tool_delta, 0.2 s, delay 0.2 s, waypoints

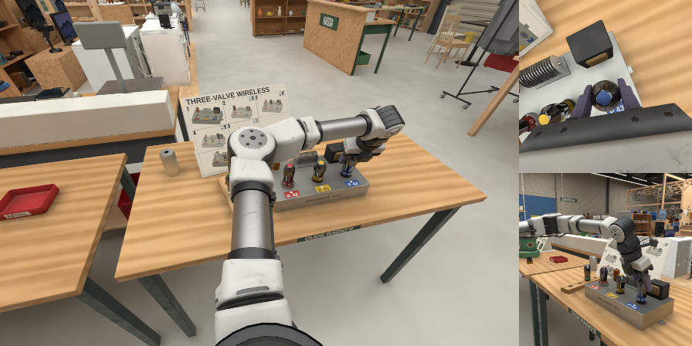R 310 468 591, -2 89 45, 100 0 4, 44. Base. Head 6 42. Camera 591, 0 67 74, 100 0 0

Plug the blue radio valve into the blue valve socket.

R492500516500499500490 B500500500
